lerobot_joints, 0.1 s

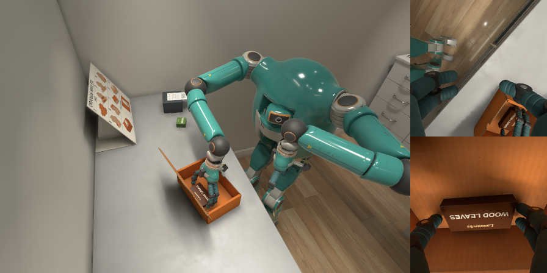R joints 100 29 -84 82 71 -77 -5, 557 11 26, 30 -4 -95, 12 99 0, 109, tips 0 -63 146, 12 62 146, -12 63 146. L joints 88 75 -57 128 100 -95 -91, 369 203 149, -1 0 -100, 97 25 -1, 56, tips 0 37 135, 12 -36 136, -12 -36 135. Torso joints 455. Base. Camera 906 429 831, -48 -56 -68, -77 64 2
{"right_j1.pos": 100.1, "right_j2.pos": 28.7, "right_j3.pos": -83.8, "right_j4.pos": 81.6, "right_j5.pos": 71.2, "right_j6.pos": -76.5, "right_j7.pos": -5.5, "right_grip.pos": 86, "right_thumb_x.pos": 0.0, "right_thumb_y.pos": -63.2, "right_thumb_z.pos": 145.6, "right_index_x.pos": 11.5, "right_index_y.pos": 61.8, "right_index_z.pos": 146.4, "right_middle_x.pos": -11.5, "right_middle_y.pos": 63.3, "right_middle_z.pos": 146.5, "left_j1.pos": 88.4, "left_j2.pos": 74.6, "left_j3.pos": -56.8, "left_j4.pos": 128.0, "left_j5.pos": 100.1, "left_j6.pos": -94.8, "left_j7.pos": -90.9, "left_grip.pos": 44, "left_thumb_x.pos": 0.0, "left_thumb_y.pos": 37.1, "left_thumb_z.pos": 134.9, "left_index_x.pos": 11.5, "left_index_y.pos": -35.9, "left_index_z.pos": 135.9, "left_middle_x.pos": -11.5, "left_middle_y.pos": -35.6, "left_middle_z.pos": 135.5, "t1.pos": 454.6, "forward.pos": 0.0, "left.pos": 0.0, "turn_left.pos": 0.0}

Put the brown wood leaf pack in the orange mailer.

{"right_j1.pos": 104.1, "right_j2.pos": 30.7, "right_j3.pos": -80.4, "right_j4.pos": 83.2, "right_j5.pos": 74.9, "right_j6.pos": -81.0, "right_j7.pos": -6.8, "right_grip.pos": 85, "right_thumb_x.pos": 0.0, "right_thumb_y.pos": -64.0, "right_thumb_z.pos": 145.6, "right_index_x.pos": 11.5, "right_index_y.pos": 60.9, "right_index_z.pos": 146.5, "right_middle_x.pos": -11.5, "right_middle_y.pos": 62.4, "right_middle_z.pos": 146.5, "left_j1.pos": 88.3, "left_j2.pos": 74.6, "left_j3.pos": -56.8, "left_j4.pos": 128.0, "left_j5.pos": 100.1, "left_j6.pos": -94.8, "left_j7.pos": -90.9, "left_grip.pos": 45, "left_thumb_x.pos": 0.0, "left_thumb_y.pos": 37.0, "left_thumb_z.pos": 134.9, "left_index_x.pos": 11.5, "left_index_y.pos": -35.7, "left_index_z.pos": 135.1, "left_middle_x.pos": -11.5, "left_middle_y.pos": -35.8, "left_middle_z.pos": 135.5, "t1.pos": 454.8, "forward.pos": 0.0, "left.pos": 0.0, "turn_left.pos": 0.0}
